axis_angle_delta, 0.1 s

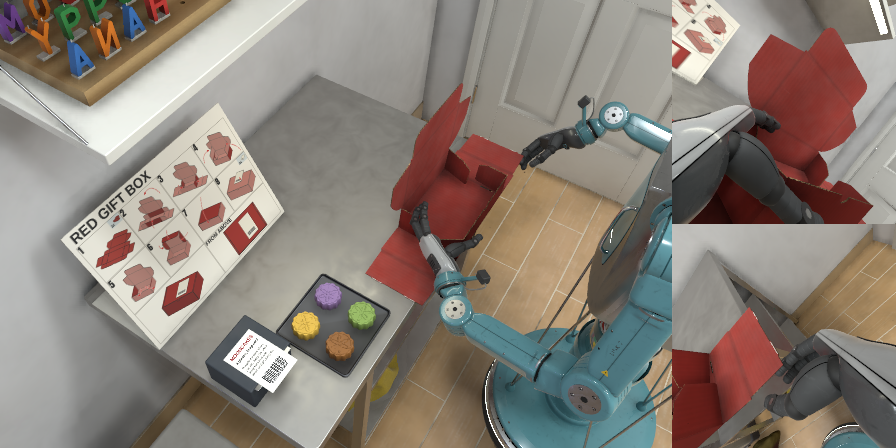R 377 -225 5, 28 92 -26, 63 -38 -68, 28, tips 15 26 124, 21 68 125, 4 68 125. L 439 95 65, 7 -99 -7, -98 -6 -18, 96, tips 15 20 119, 22 -115 119, 10 -119 119. Base. Camera 205 906 1116, 33 -50 -80, -83 -55 0

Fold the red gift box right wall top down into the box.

right position: 0.7 0.7 1.2; rotation: 0.42 0.11 -0.90 7.2; gripper: 2.8; thumb: 0.0 0.0 0.0; index: 0.0 0.0 0.0; middle: 0.0 -0.1 0.0
left position: -0.1 -0.1 -0.5; rotation: -0.31 0.93 -0.19 1.9; thumb: 0.0 -0.1 0.0; index: 0.0 0.0 0.0; middle: -0.6 0.4 0.1
base: 0.0 0.0 0.0
